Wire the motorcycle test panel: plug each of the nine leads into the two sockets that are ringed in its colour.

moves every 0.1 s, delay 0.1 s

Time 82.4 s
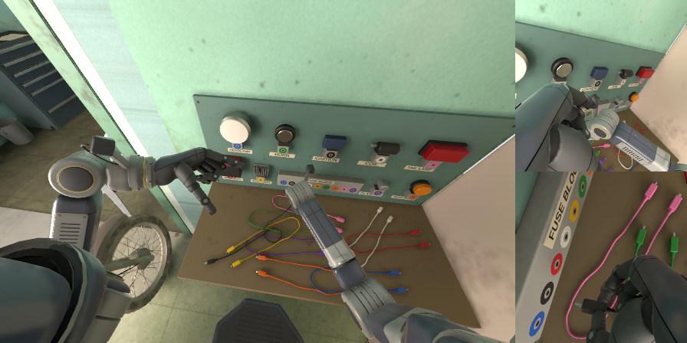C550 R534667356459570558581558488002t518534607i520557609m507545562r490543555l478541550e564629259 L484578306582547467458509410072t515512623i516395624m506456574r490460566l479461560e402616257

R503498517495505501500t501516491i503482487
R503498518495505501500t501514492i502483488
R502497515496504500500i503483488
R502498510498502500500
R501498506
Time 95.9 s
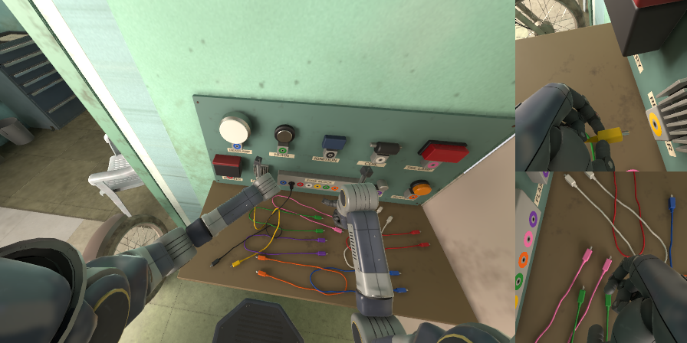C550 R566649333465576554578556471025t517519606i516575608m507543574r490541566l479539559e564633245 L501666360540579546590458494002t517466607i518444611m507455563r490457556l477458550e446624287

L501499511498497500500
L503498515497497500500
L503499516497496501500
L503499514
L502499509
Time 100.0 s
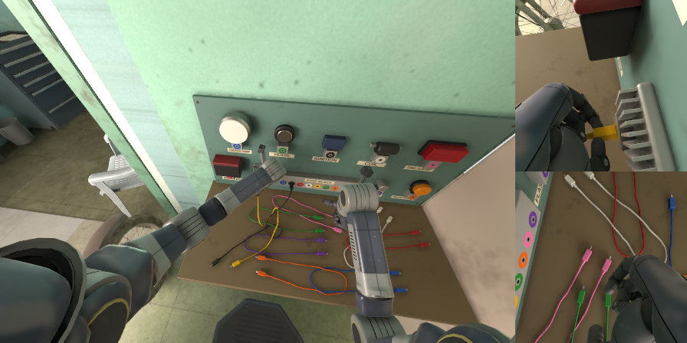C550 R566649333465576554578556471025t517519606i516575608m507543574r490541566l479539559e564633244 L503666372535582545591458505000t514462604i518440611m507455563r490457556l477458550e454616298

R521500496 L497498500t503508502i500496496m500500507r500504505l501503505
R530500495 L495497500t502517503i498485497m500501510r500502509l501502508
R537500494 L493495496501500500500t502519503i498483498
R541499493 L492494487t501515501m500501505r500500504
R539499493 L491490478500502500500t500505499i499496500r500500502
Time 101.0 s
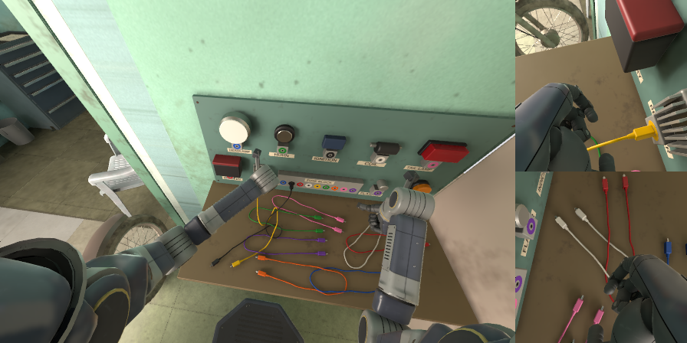C550 R595649328464576554577557472025t517519606i516575608m507543574r490541566l479539559e567632244 L499656357539581543591460491025t516481606i516425608m507457575r490460566l479460559e445624287

L524482471507526504500e493504490
L533488474507526504500e498502495
L539495480507526504500e502499502
L543502485507526504500e504497507
L544508491507527504500e504495510
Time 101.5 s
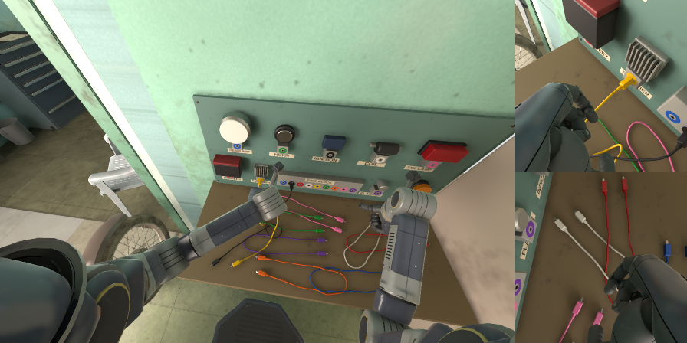C550 R596649329465576554578556471025t517519606i516575608m507543574r490541566l479539559e568632244 L514648342551580531579471445025t516481606i516425608m507457575r490460566l479460559e442626283

L544513495507527503500e505494512
L542518499507526503500e505493513
L540523501507526503500e506492514
L538526503507527503500
L536529506507527503500
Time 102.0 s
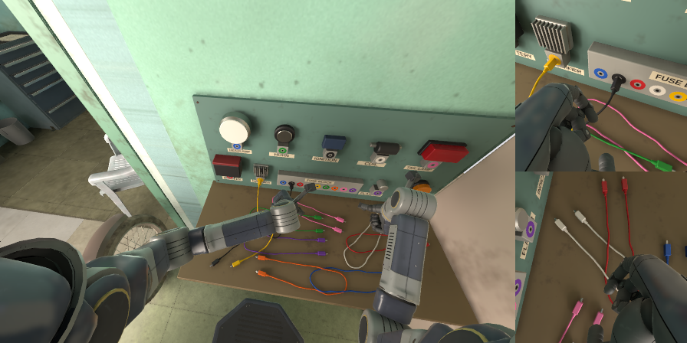C550 R596649328465576554578556471025t517519606i516575608m507543574r490541566l479539559e567632244 L538657340556581514544485411025t516481606i516425608m507457575r490460566l479460559e445622289

L532533508507526503500
L528535509507526503500e513487517
L523533509506523503500e515486517
L517529508506519503500e516488513
L510522506504514502500
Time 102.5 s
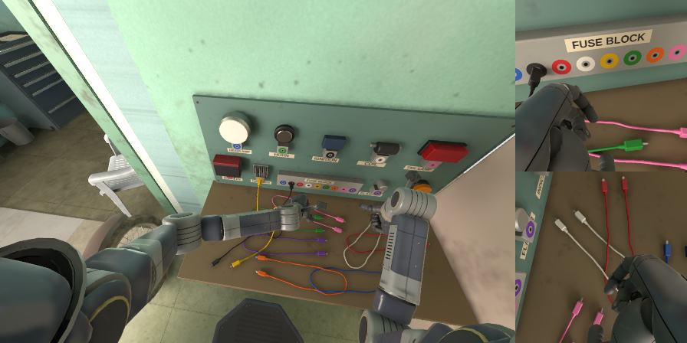C550 R596649328465576554578556471025t517519606i516575608m507543574r490541566l479539559e567632244 L555675343553584497497499400025t516481606i516425608m507457575r490460566l479460559e452616297

L505513504502509501500
L501505503501504500500
L499501501
hold
hold
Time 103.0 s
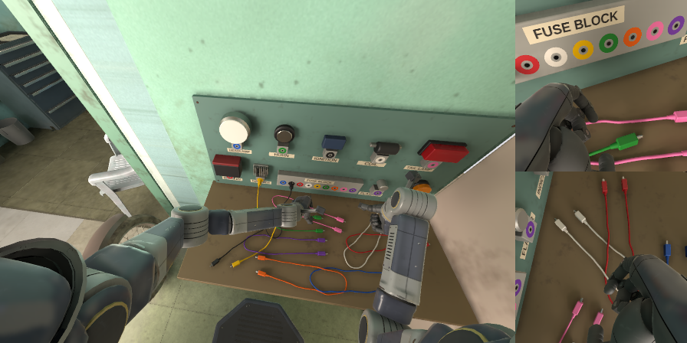C550 R596649328465576554578556471025t517519606i516575608m506543574r490541566l479539559e567632244 L558682345551586493482503402025t516481606i516425608m507457575r490460566l479460559e456614300

hold
hold
R498499500
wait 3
L504503498t501496500i501505500
L508507496501501500500
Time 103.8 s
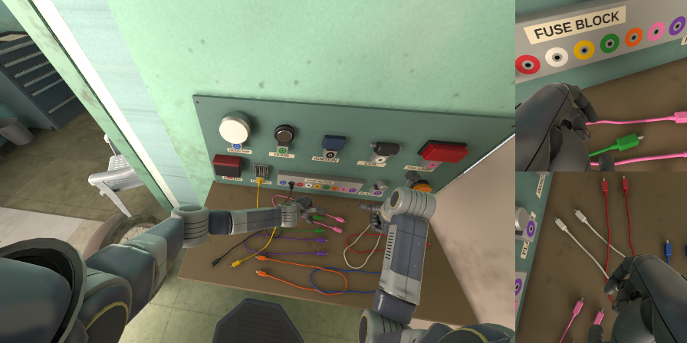C550 R595649329465576554578556471025t517519606i516575608m507543574r490541566l479539559e567632244 L558682345551586493482503402025t516481606i516425608m507457575r490460566l479460559e456614300

R499499499 L512510495t500496500i500505500
L513512496500501499500t500498500i500505500
L510512497i501505500
L504511498t500497500i500505500
L501508498t500497500i500505500
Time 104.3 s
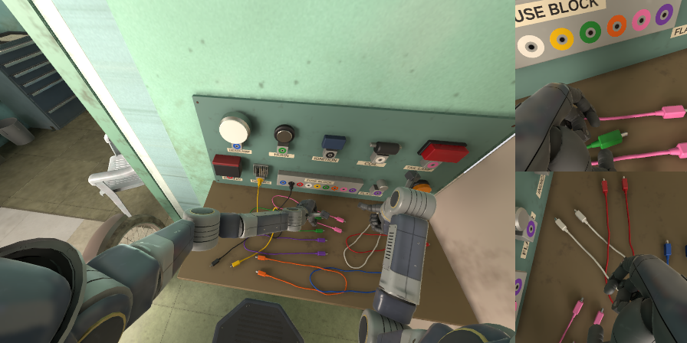C550 R595649329465576554578556471025t517519606i516575608m507543574r490541566l479539559e567632244 L564688344551585492481503402016t517476606i517433608m507457575r490460566l479460559e464614298

L499505499t500496500i500505500
Lt501496500i501505500
L499503500t500501501i501505500
Li501505500
Li501505500
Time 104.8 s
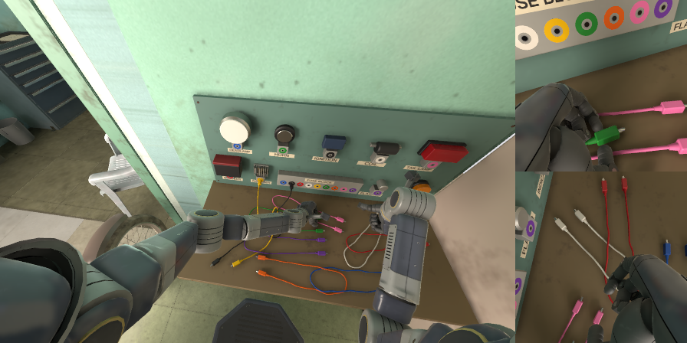C550 R595649329465576554578556471025t517519606i516575608m507543574r490541566l479539559e568632244 L565690344552585492481503402009t518473605i518440608m507457575r490460566l479460559e466614297

Li500505500
L499502499t499501501i500505500
Li500505500
Li501505499
Li501505498
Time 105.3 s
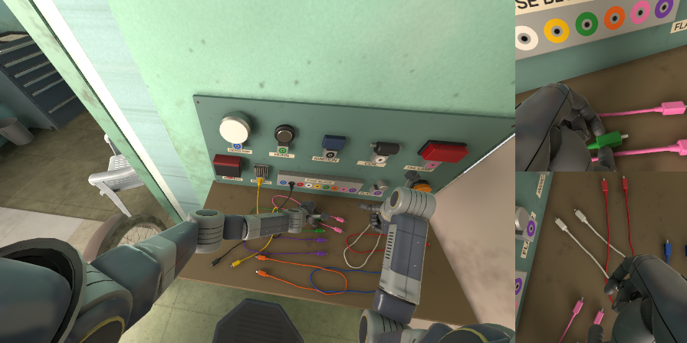C550 R595649329465576554578556471025t517519606i516575608m507543574r490541566l479539559e568632244 L565690344552585492481503402007t518475605i519448608m507457574r490460566l479460559e466614297

Lt499494499i501505496m500500499r500500499
Lt501482494i504515488m500500497r500500497l500500498
Lt502472487i506523478
Lt503470483i507527473m500500497r500500497l501500497
Lt503470480i508529471m500500497r500500497
